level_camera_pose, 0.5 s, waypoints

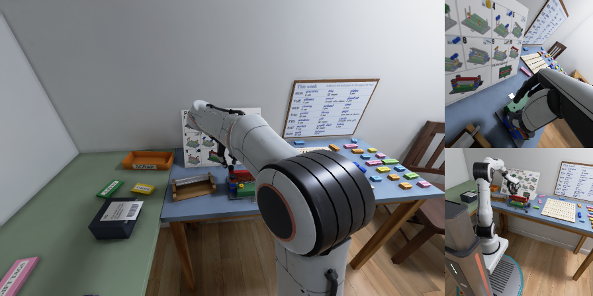R 39 467 598, 0 100 -1, 85 0 52, 10, tips 28 41 176, 30 88 177, 8 57 91, -14 54 84, -30 54 77. Base. Camera 577, 0 54 84, 100 0 0
R510617400500600499585500552010t500500500i500500500m500500500r500500500l500500500 B500500500

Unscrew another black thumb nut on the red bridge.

R511616389500600500585501552009t498502500i500504501l501500500
